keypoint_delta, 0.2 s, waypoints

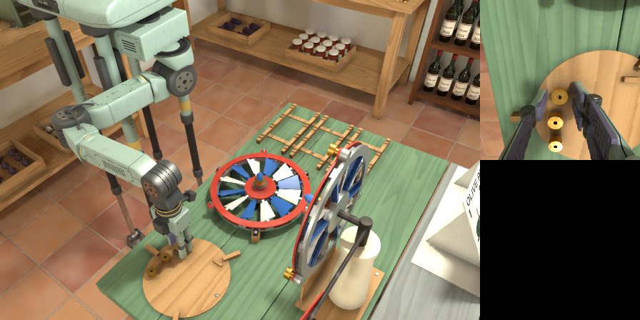R -204 875 604, 0 100 0, 80 0 -59, 38. Base. Camera 907, -3 69 72, 100 5 0

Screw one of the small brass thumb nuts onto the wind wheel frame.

R500501500520500485480500515
